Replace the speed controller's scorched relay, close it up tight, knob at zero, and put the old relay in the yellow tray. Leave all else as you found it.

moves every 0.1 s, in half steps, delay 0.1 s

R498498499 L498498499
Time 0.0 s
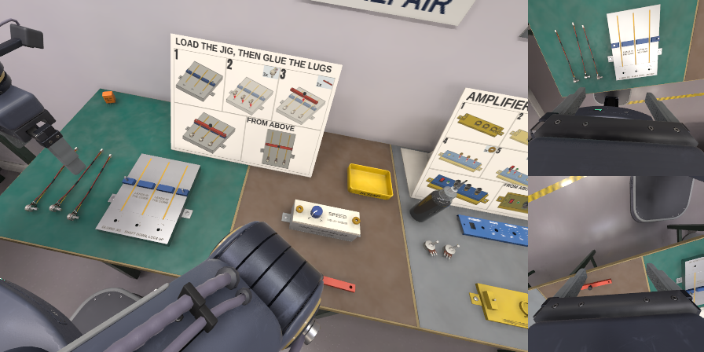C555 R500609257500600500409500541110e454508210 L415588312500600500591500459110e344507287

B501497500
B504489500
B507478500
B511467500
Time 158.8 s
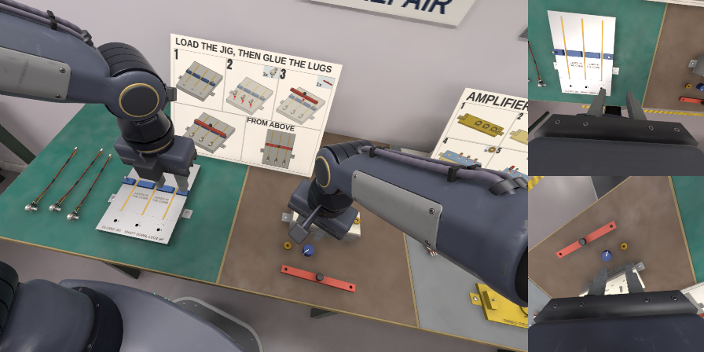C555 R528626296501600500410501544033e545517238 L460608312500600500598500480036e408505274

R466524488500406500500e523520515
R477532492500408500500
R484536494498414501500
R491534496500428500500
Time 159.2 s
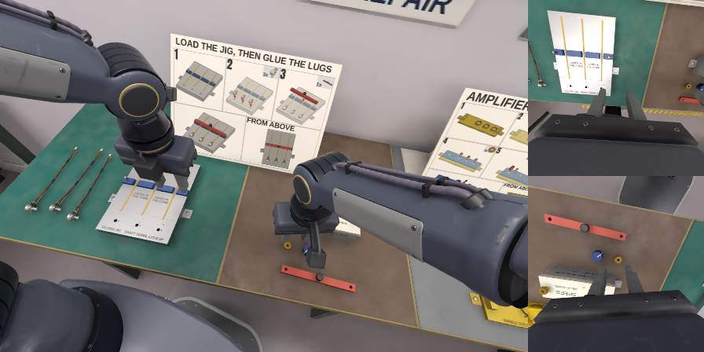C555 R523632294500600500402500479033e550522242 L460608312500600500598500480036e408505274

R495526497500448500500
R499514498500472500500
hold
R498500499500498500500
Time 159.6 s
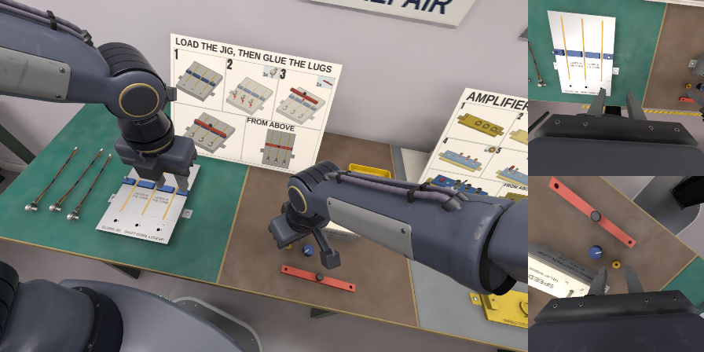C555 R523636294500600500411500455033e552524245 L460608312500600500598500480036e408505274

R498498499
hold
R500502500
R499510498
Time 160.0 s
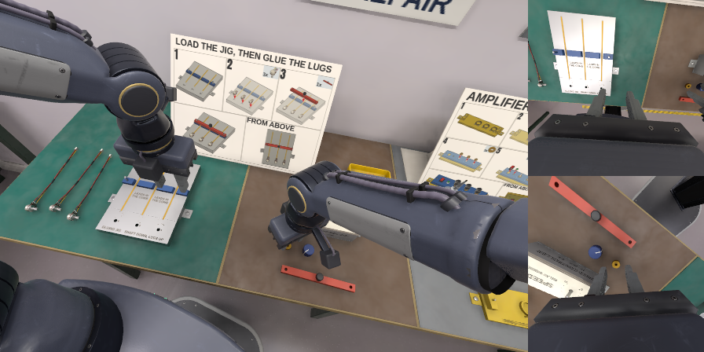C555 R523636294500600500411500454033e552525245 L460608312500600500598500480036e408505274

R498522499
R498532499
R498536499
R498526499
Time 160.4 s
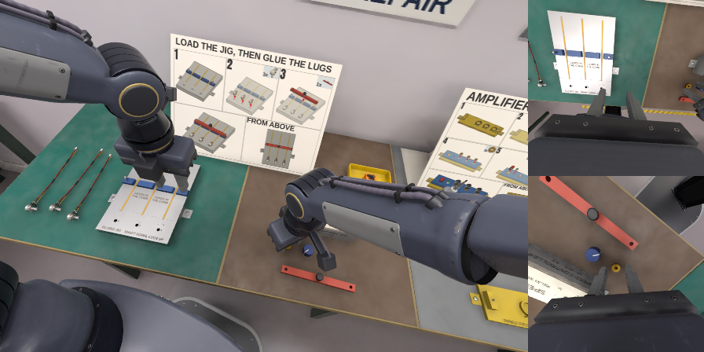C555 R522643294500600499411500454033e552527249 L460608312500600500598500480036e408505274

R499514498
R499506498
hold
hold
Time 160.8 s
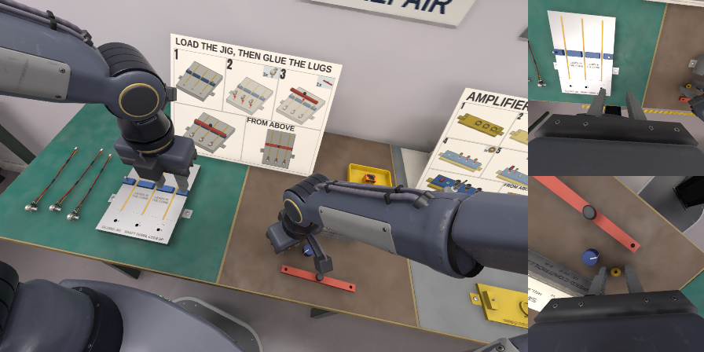C555 R522645294500600500411500455033e552528251 L460608312500600500598500480036e408505274

R499498498502500499467
hold
hold
hold
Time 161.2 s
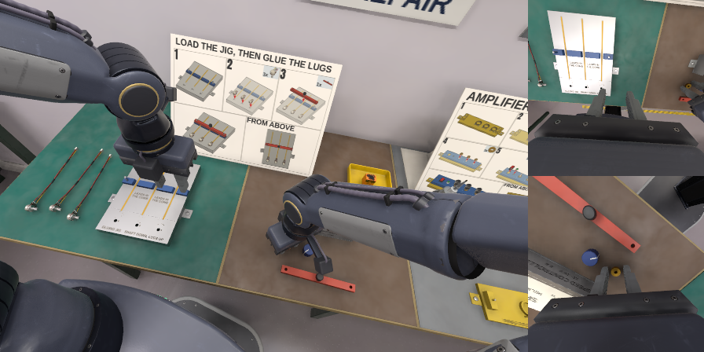C555 R522645294500600500411501454017e552528251 L460608312500600500598500480036e408505274

hold
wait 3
R499490498500494500500
R499476498500486500500
R499458498500464500500
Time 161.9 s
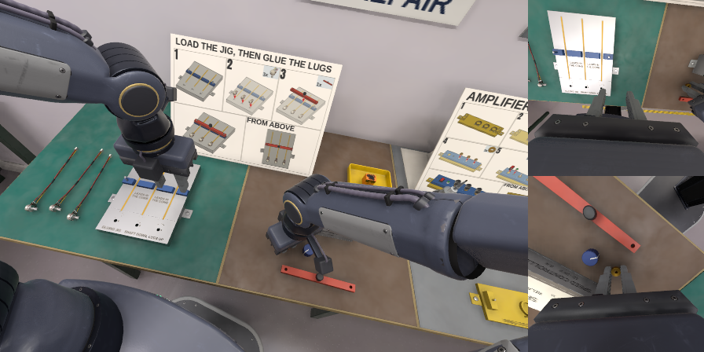C555 R522644294500600500412500452016e552527249 L460608312500600500598500480036e408505274

R500444500500440500500
R501436504500424500500
R503438512498418501500e516498469
R506448523500414500500e521510484
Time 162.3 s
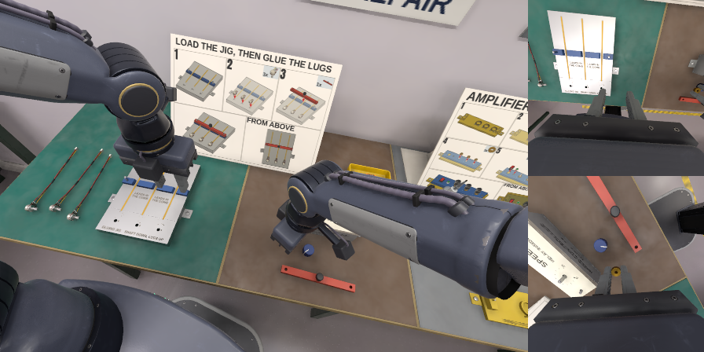C555 R523632295500600501442500418016e555525241 L460608312500600500598500480036e408505274

R512464536500414500500
R518480551499416498500
R520492561500416500500
R519502555500422500500
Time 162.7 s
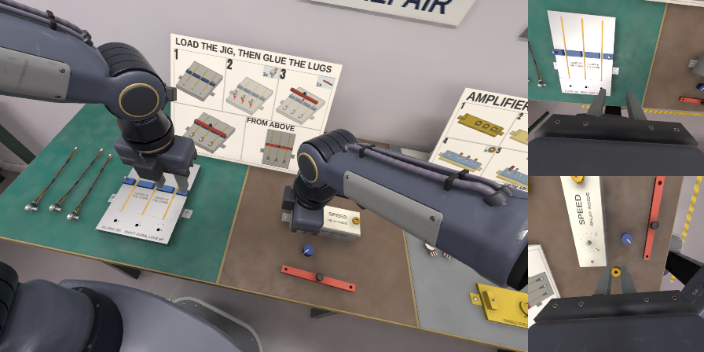C555 R526625304500600500501500400016e559531244 L460608312500600500598500480036e408505274

R516508545502432499500
R509514527502454499500
R503516510502472499500
R500510500
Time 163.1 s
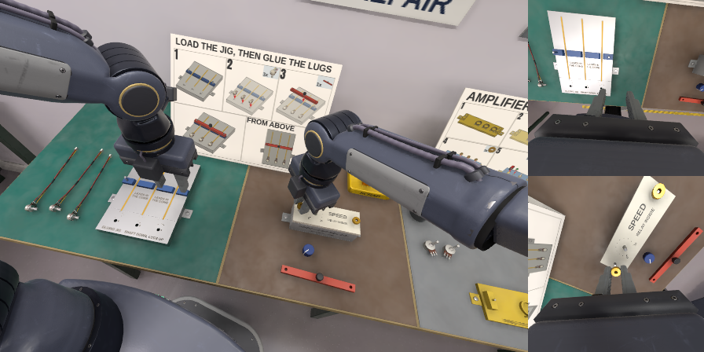C555 R529628312500600500542500409016e562537249 L460608312500600500598500480036e408505274

R499502498500496500500
hold
hold
hold
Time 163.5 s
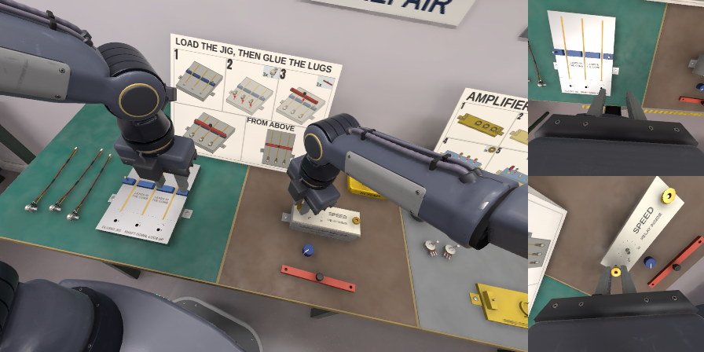C555 R529628312500600500546500411016e562537249 L460608312500600500598500480036e408505274

R498502501
R498504501
R499506498
R499508498
R499510498
